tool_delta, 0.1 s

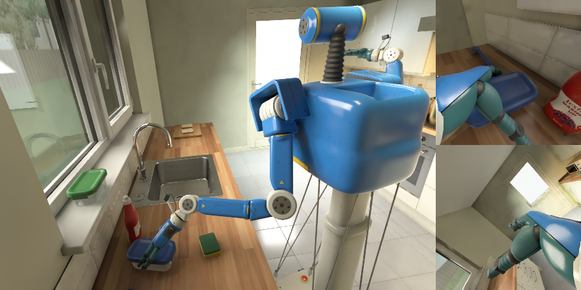R 686 72 1361, -97 -1 22, 22 0 97, 96, tips 15 -12 123, 21 106 124, 4 106 125. L -288 678 656, -62 74 27, 26 -13 96, 96, tips 15 36 106, 21 -130 107, 4 -130 108. Base. Camera 737, -2 39 92, 100 5 0

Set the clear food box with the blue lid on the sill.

R500500499500500500500 L500501504500500500500t500500500i501500500m500499500 B500500500
